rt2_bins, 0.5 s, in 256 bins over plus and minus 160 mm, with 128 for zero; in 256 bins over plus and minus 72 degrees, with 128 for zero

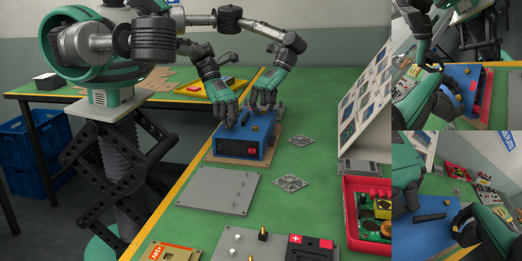R 404 -40 89, 1 0 -100, 75 -67 1, 8, tips 12 34 124, 23 56 125, 5 58 125, -10 43 56, -22 42 51. L 486 98 87, 1 1 -100, 70 72 1, 33, tips 15 -23 124, 24 -72 125, 6 -70 125, -10 -40 66, -21 -39 60. Base. Camera 680 -938 492, -36 84 -41, 93 36 -8

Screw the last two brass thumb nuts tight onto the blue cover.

0 128 128 157 128 128 128 219 115 105 137 130 139 132 128 140 133 128 128 128 128 128 128 127 131 184 128 128 128 149 128 131 128 128 126 128 128 125 128 128 128 128 128 128 128 128 128 128
